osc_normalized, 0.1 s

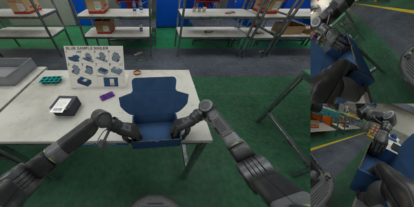R 409 -122 819, -30 17 -94, -8 98 20, 9, tips 16 34 124, 21 57 125, 4 60 125, -12 58 121, -28 61 109. L 388 114 826, 1 -1 -100, -6 100 -1, 4, tips 16 -40 122, 20 -59 124, 4 -59 123, -12 -60 122, -27 -62 109. Base. Head 0 46. Camera 71 1 1447, 69 0 -72, 0 -100 0

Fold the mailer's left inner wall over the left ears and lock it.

[0.000, 0.000, 0.000, 0.000, 0.000, 0.000, 0.99, 0.000, 0.000, 0.000, 0.000, 0.000, 0.000, 0.000, 0.000, 0.000, 0.000, 0.000, 0.000, 0.000, 0.000, 0.000, 0.000, 0.005, 0.004, -0.068, -0.001, -0.002, 1.00, 0.000, 0.000, 0.000, 0.002, 0.007, -0.005, 0.000, 0.000, 0.000, 0.000, 0.016, -0.006, 0.000, 0.000, 0.000, 0.000, 0.000, 0.000, 0.000, 0.000]
